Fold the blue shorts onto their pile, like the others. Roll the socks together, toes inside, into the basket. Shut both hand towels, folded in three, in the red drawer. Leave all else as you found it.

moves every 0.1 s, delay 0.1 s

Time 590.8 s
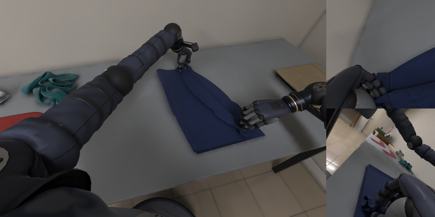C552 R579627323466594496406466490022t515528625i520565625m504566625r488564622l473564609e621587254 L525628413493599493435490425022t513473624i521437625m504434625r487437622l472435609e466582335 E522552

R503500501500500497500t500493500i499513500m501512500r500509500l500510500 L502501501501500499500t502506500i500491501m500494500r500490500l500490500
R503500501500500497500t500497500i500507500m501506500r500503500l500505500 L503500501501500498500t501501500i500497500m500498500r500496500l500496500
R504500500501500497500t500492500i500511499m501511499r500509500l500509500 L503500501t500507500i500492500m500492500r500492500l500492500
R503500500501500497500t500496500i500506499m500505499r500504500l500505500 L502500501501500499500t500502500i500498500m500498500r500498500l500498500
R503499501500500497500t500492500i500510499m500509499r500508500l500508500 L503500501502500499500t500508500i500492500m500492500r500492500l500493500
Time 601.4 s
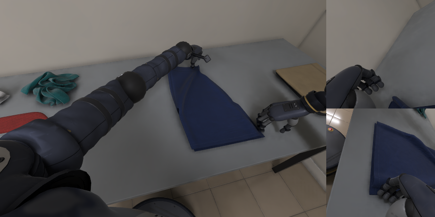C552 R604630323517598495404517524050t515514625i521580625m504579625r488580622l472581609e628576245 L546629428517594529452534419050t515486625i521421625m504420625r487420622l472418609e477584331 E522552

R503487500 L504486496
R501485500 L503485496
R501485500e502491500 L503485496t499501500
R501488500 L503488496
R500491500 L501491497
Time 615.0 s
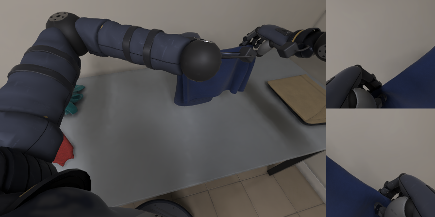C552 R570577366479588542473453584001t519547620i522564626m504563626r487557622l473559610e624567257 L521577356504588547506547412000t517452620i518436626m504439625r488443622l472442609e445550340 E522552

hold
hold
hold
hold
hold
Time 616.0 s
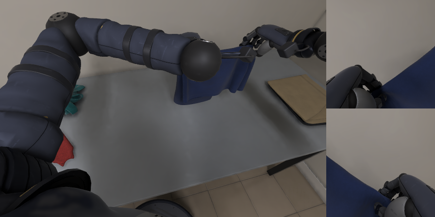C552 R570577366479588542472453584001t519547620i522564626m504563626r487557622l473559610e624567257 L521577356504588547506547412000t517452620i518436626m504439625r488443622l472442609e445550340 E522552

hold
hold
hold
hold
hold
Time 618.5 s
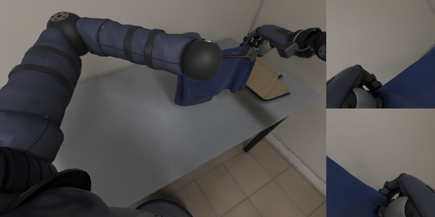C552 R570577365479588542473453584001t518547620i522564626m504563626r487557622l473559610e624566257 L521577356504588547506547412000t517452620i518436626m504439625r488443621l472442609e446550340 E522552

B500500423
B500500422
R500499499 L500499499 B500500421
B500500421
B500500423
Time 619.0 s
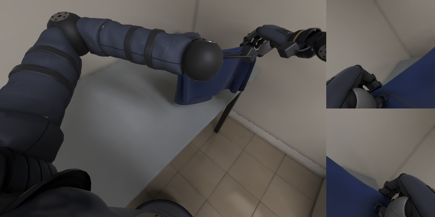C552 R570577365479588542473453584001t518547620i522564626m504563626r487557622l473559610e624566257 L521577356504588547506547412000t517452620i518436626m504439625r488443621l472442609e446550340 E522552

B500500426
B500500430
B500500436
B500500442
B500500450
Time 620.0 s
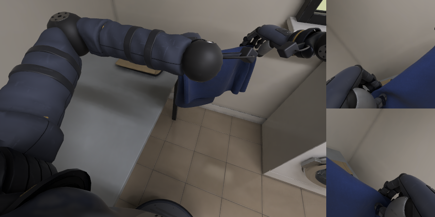C552 R570577366479588542473453584001t518547620i522564626m504563626r487557622l473559610e624567257 L521577356504588547506547412000t518452620i518436626m504440625r488444621l472442609e445550340 E522552

B506500500
B514500501
B524500501
B533500500
B541500500
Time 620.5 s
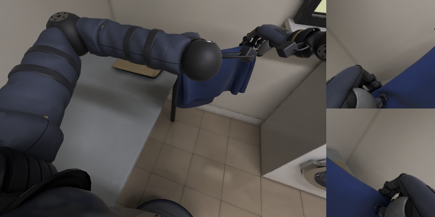C552 R570577366480588543473453584001t518547620i522564626m504563626r487557622l473559610e624567258 L521577356504588547507547412000t518452620i518436626m504440625r488444621l472442609e446550341 E522552

B548500500
B555500501
B560500501
L500500501 B563500500
B565500500
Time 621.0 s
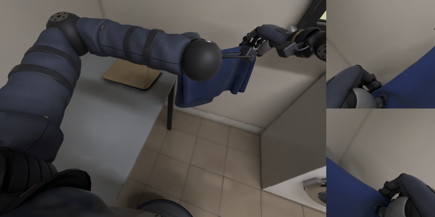C552 R570577366479588543473453584001t518547620i522564626m504563626r487557622l473559610e623567254 L521577356504588547506547412000t518452620i518436626m504440625r488444621l472442609e444550337 E522552

B566500500
B566500501
B564500501
B561500500
B556500500
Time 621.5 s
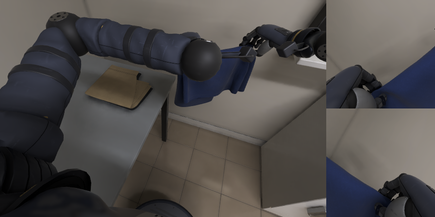C552 R570577366479588542473453584001t518547620i522564626m504563626r487557622l473559610e624566257 L521577356504588547506547412000t518452620i518436626m504440625r488444621l472442609e445550340 E522552

B550500500
B542500500
B535500500
R499498497 B526500501
B517500500
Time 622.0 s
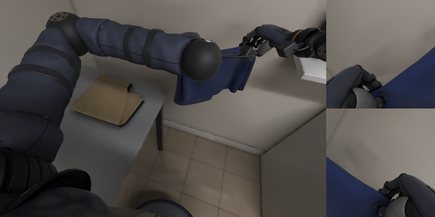C552 R570578366479588542473453584001t518547620i522564626m504563626r487557622l473559610e624566257 L521577356504588547506547412000t518452620i518436626m504440625r488444621l472442609e445550339 E522552

B508500500
B502500504
B499500514
B499500526
R498500501500499500500 L498500501 B500500537
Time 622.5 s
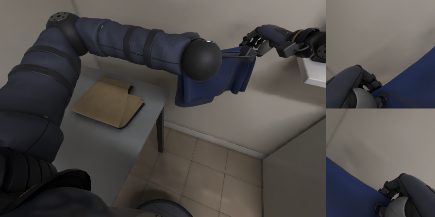C552 R570577366479588543473453584001t518547620i522564626m504563626r487557622l473559610e624567257 L521577356504588547506547412000t518452620i518436626m504440625r488444621l472442609e446550341 E522552

R497500502 B500500547
L498500501 B500500556
B500500563
B500500569
R499499500 L499499499 B500500573
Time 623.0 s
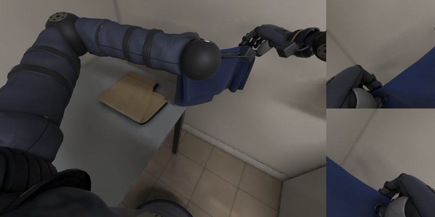C552 R569577366479588542472453584001t518547620i522564626m504563626r487557622l473559610e625567254 L520577356504588547506547412000t518452620i518436626m504439625r488444621l472442609e448550341 E522552

B500500576
B500500577
R499499499m501489495 L499499499 B500500576
B500500573
B500500569
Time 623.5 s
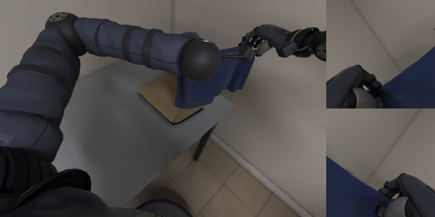C552 R569577366479588542472453584001t519547620i522564626m504563626r487557622l473559610e624567258 L520577356504588547506547412000t518452620i518436626m504439625r488444621l472442609e445550340 E522552

B500500563
R501499499 B500500555
B500500545
B500500535
R502499498 L502499498 B500500525
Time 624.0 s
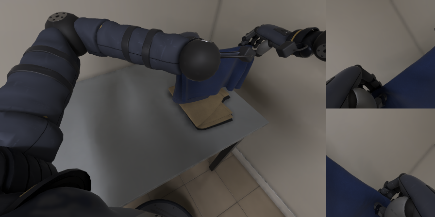C552 R569577366479588542472453584001t519547620i522564626m504562626r487557622l473559610e624567258 L520577356504588547506547412000t518452620i518436626m504440625r488444621l472442609e445550340 E522552

B500500514
R502500499 L502500499
R502500499
hold
hold
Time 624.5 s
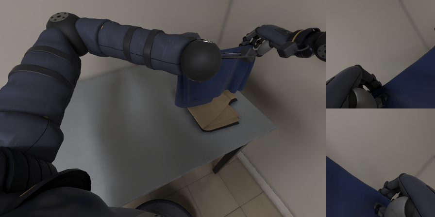C552 R570578366479588542472453584001t519547620i522564626m504562626r487557622l473559610e624567257 L521577356504588547506547412000t518452620i518436626m504440625r488444621l472442609e445550340 E522552

hold
hold
E499500
E483499
E455497
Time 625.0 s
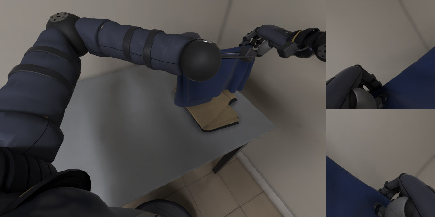C552 R567578367478588542471453583001t519547620i522564626m504562626r487557622l473559610e624567259 L519577357503588547508547412000t518452620i518436626m504440625r488444621l472442609e444550339 E521552

E425494
E409493
E414494
E440496
hold
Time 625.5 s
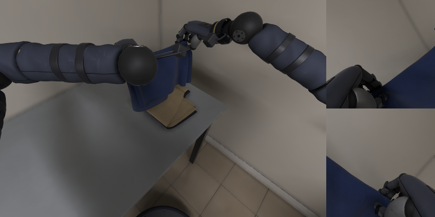C550 R508578383463588530440453565001t519547620i522564626m504562626r487557622l473559610e602567306 L468578354484588545542547422000t518452620i518436626m504440625r488444621l472442609e406551308 E498550

hold
hold
hold
hold
hold
hold
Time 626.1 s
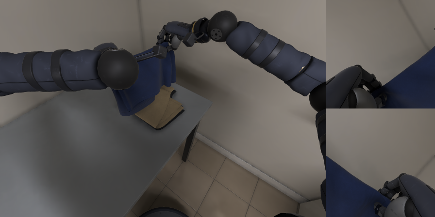C550 R501578383462588528437453562001t519547620i522564626m504562626r487557622l473559610e599567311 L462578352482588544546547424000t518452620i518436626m504440625r488444621l472442609e402551303 E495550

hold
hold
L500500500
R502499501501503500500 L499499505501503500500
R504499502502506501500 L498498511502505501500
R506498503502508501500 L496498516503508501500
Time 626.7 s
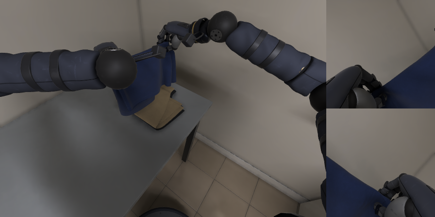C550 R502578383463588531440452564001t519547620i522564626m504562626r487557622l473559610e600568310 L462578355483587546542548423000t518452620i518436626m504440625r488444621l472442609e401551302 E495550

R507498505503510501500 L496498521504510500500
R508498505504511502500 L496499524504512500500
R509498505504512502500 L496499527504513501500e483500488
R509498506505514502500 L497498528505513501500
R508499505505514502500 L498498528505514501500
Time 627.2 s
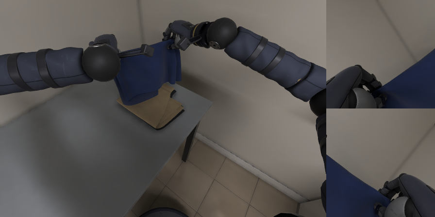C550 R507577387469584545457445572001t519548620i522564626m504562626r487557622l473559610e600572309 L461577369493584555524554420000t518452620i518436626m504440625r488444621l472442609e392552297 E495550

R508499504504513502500 L499499527505514501500
R508499504504513502500 L500499527505513500500
R508500504505514501500 L501500526505513500500
R508499504505514501500 L502500526506514501500e494503495
R507500503504514502500 L504499525506514501500
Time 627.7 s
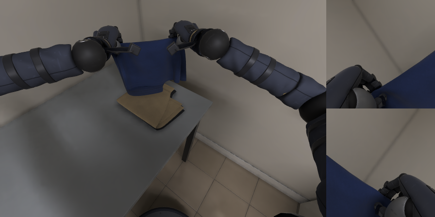C550 R512577390479578558479438576001t518548620i522564626m504563626r487557622l473559610e597578310 L462577384507578562502562421000t518451620i518436626m504440625r488444621l472442609e388555294 E495550

R506499503504514502500e492506503 L506499524505514500500
R506500502505513501500 L508500524505514500500
R506500501505513501500 L509500523505513500500
R505501501505514500500 L511501522505514499500
R504501501505515499500 L511501522505515497500
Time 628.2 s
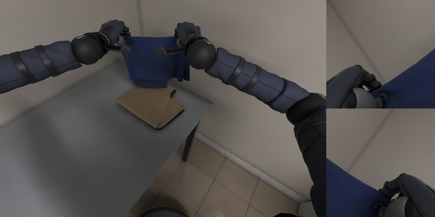C550 R516577392494572569500431573001t518548619i522564626m504563626r487557622l473559610e591582312 L467577398523573564482568429000t518451620i518436626m504440625r488444621l472442609e390557296 E495550

R503502501505515498500 L511502523505514497500
R503502501505514498500 L512502524505514497500
R504503500505514499500 L513502523504515497500
R505504500505514499500e483501506 L513503523504514497500
R504504500505514499500 L513503523505514497500
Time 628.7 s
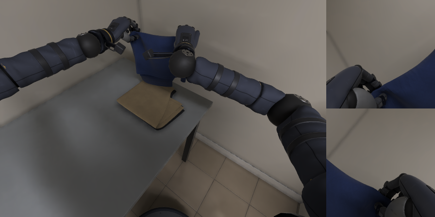C550 R519578393515566574517425563001t518548619i522564626m504563626r487557622l473559610e582585315 L474578411544566561468575442000t518451620i518436626m504440625r488444621l472442609e400561302 E495550

R503503500505514499500 L513504523505514498500
R503504499504514498500 L512503522505513498500
R503503499504512499500 L511503520504511498500
R502503499503509499500 L509503516503509498500
R501502499502507499500 L507501511503507498500
